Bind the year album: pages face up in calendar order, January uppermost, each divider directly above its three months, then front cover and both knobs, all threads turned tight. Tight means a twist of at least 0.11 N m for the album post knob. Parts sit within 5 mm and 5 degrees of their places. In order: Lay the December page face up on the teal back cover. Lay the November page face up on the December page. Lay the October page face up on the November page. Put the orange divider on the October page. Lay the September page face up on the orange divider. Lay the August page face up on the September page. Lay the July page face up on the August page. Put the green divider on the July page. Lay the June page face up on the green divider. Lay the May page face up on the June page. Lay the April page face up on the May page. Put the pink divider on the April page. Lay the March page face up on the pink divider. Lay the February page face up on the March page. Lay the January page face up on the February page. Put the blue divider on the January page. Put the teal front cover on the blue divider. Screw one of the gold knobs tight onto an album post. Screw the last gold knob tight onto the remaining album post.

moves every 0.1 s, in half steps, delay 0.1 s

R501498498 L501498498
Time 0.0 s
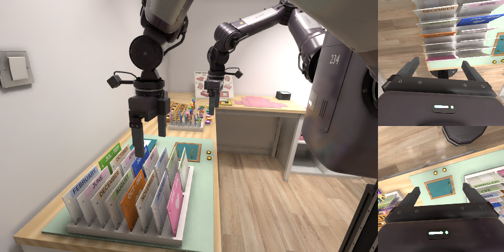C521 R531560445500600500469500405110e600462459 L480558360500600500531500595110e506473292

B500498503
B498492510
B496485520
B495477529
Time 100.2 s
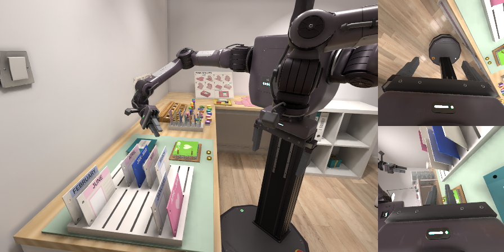C521 R470585438549547426451585522020e501510522 L559566355506598517440490579110e625481323

R453476402498496537500
R453482402499496539500
R453486402499496539500
R453494402499496539500
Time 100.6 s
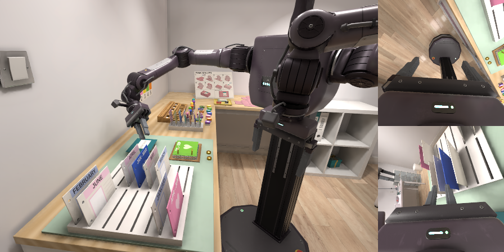C521 R459581417536559428428567519020e495508510 L559566355506598517440490579110e625481323

R453500402499496539500
R453506402499496539500
R453508402499498539500
R454508406498498537500
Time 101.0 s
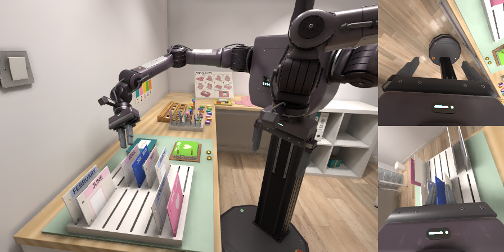C521 R448581395520567428411544515020e490508493 L559566355506598517440490579110e625481323

R457508411500496535500
R468506431500496529500
R478504456499498521500
R487504478498500511500
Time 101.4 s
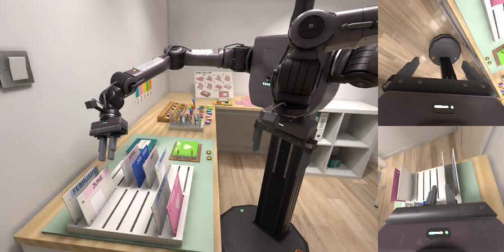C521 R439582377507570429403522513020e489509479 L559566355506598517440490579110e625481323

R496502493499500504500
R500498498
R500498502500502502500
R502498501
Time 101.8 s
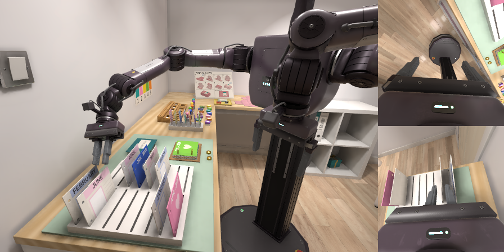C521 R437583375504569428403519512020e489509478 L559566355506598517440490579110e625481323

hold
R504500501
R504508501
R507518503
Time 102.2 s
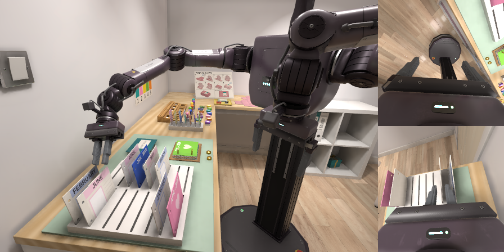C521 R437583375503570428403518513020e489510478 L559566355506598517440490579110e625481323

R509530502
R511540502500498498500
R511534502
R506522501500500500500
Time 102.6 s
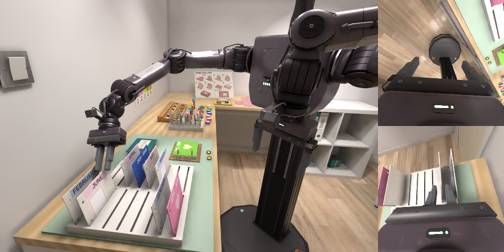C521 R439591375505570428403519512020e489514476 L559566355506598517440490579110e625481323

R504510501
hold
hold
R502498501500500500480
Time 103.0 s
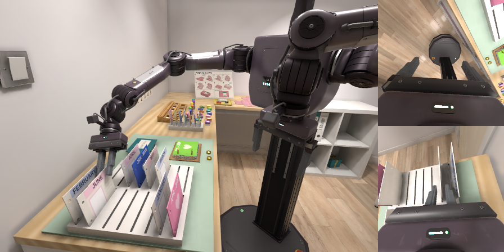C521 R439593375504570428403519513020e489514476 L559566355506598517440490579110e625481323

hold
hold
hold
hold
hold
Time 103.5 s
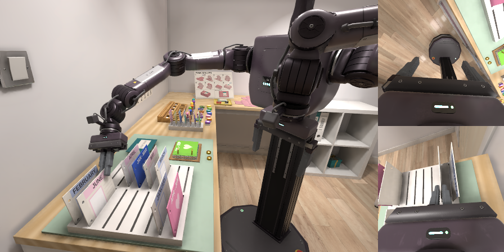C521 R439593375504570428403519513002e489514476 L559566355506598517440490579110e625481323

hold
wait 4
R505498503
hold
hold
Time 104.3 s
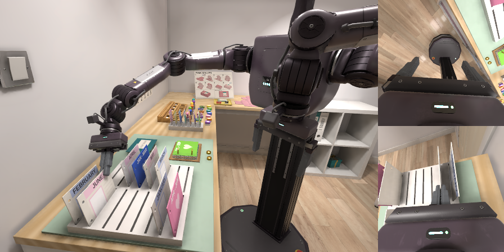C521 R439593375504570428403519513001e489514477 L559566355506598517440490579110e625481323

hold
R500478502
R496454501
R488424503
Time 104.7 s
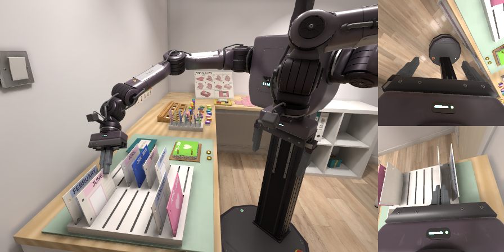C521 R438589375504570428403519513001e489512477 L559566355506598517440490579110e625481323

R484406504
R482402504
R489412507500500498500
R503432522500500492500
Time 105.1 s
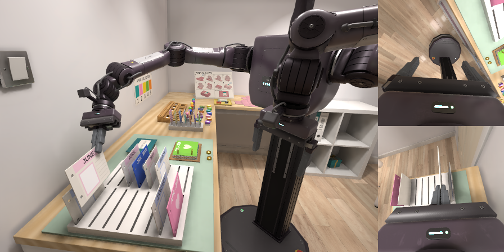C521 R435569376505569428403519513001e489503479 L559566355506598517440490579110e625481323

R519454539501502485500
R537476563500504475500
R554492582501504467500e506496569
R560500589502504463500
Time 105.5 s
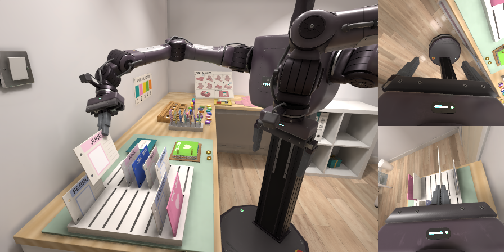C521 R442563389515568428408536515001e490499492 L559566355506598517440490579110e625481323

R562502590501504461500
R564504590501504461500
R564508590501502461500
R563510588499502461500
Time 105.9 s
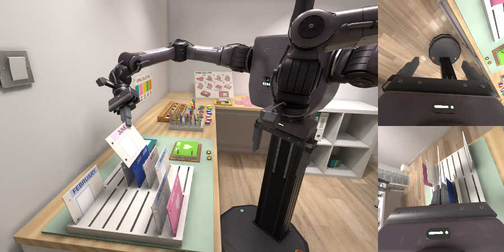C521 R455564408531562428423561518001e494502509 L559566355506598517440490579110e625481323

R561510588502504463500
R561512588502504463500
R561514588501504461500
R562518590501504461500
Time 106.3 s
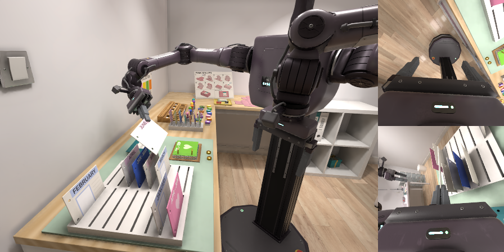C521 R468567428545551427444580521001e501506523 L559566355506598517440490579110e625481323

R560522589502504463500
R560524589502504463500
R561526588501504461500
R559528587500502463500
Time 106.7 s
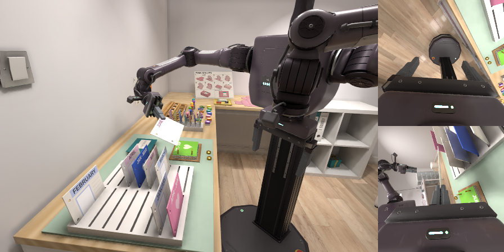C521 R481572447555537425470593523001e509509533 L559566355506598517440490579110e625481323

R559532585502502463500
R556540582502504465500
R551550577501504467500
R538560557500502475500
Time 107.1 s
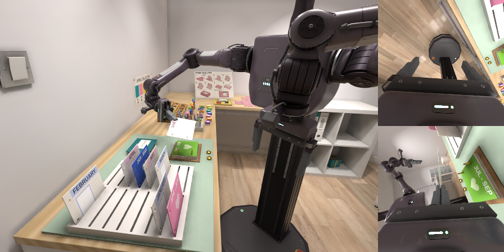C521 R493581465560521423496597523001e511511534 L559566355506598517440490579110e625481323

R524568533501500485500
R513560513
R507544504
R502524501
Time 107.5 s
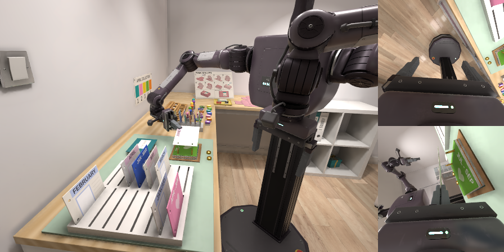C521 R496594470562517423503597523001e507515530 L559566355506598517440490579110e625481323

R502510500
R502504500
R502500500
hold
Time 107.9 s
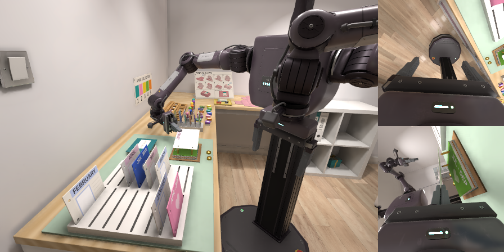C521 R496596470562517423503597524001e507516529 L559566355506598517440490579110e625481323

hold
R501500498
R501504496
R503512497
R504518499
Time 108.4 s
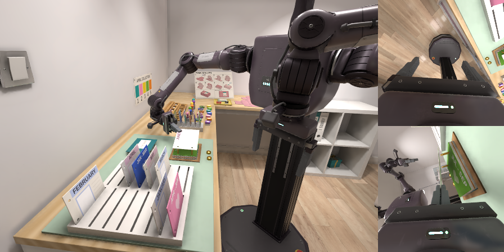C521 R495597469562517423503597524001e506517529 L559566355506598517440490579110e625481323

R504520499
R502520500500502500500
R502520501
R502518501500500500529
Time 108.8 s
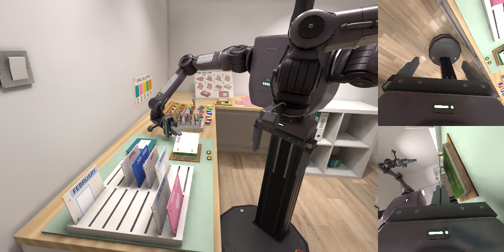C521 R496601469561517423503597524001e506520527 L559566355506598517440490579110e625481323

R502510500
hold
hold
hold
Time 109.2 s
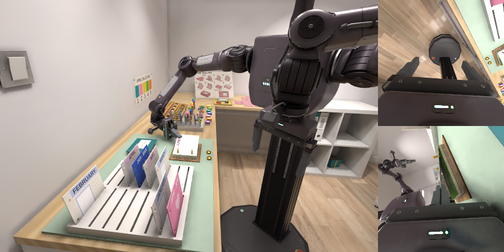C521 R496604469561517423503597524004e505521527 L559566355506598517440490579110e625481323

hold
hold
hold
R502498501
R498498509
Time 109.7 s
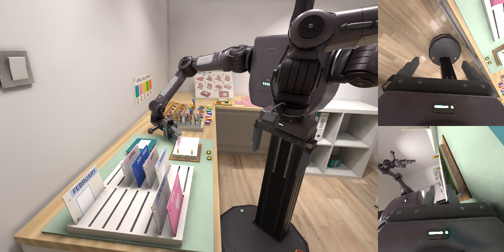C521 R496604469561517423503597524030e505521527 L559566355506598517440490579110e625481323

R492498518
R484498528
R480498537
R483498533
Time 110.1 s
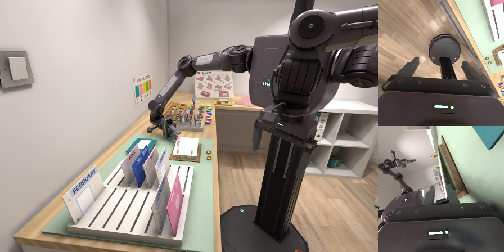C521 R493604474561517423503597524030e503520524 L559566355506598517440490579110e625481323

R489496523
R496496511
R501498504
hold
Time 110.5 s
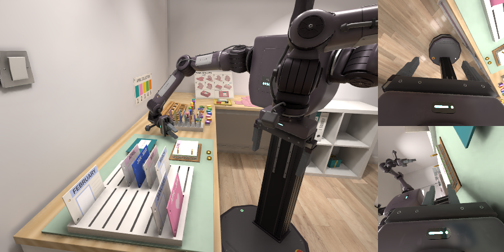C521 R490603479561517423503597524030e503520523 L559566355506598517440490579110e625481323

R502498500
R501496498500500502490
R499494488499500506500
R498488476499498515500
R495482460500496525500
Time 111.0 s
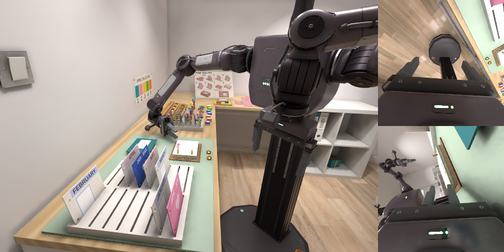C521 R490603477561519423500597523025e503519525 L559566355506598517440490579110e625481323

R490474449499496533500
R487472442500496535500
R486470440500496537500
R486472440498496537500
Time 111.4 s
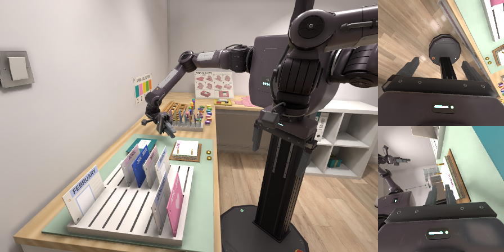C521 R487598465557533425476594523020e507513530 L559566355506598517440490579110e625481323

R486472438498496537500
R486474438498496537500
R484474440498496537500
R484476440498496537500
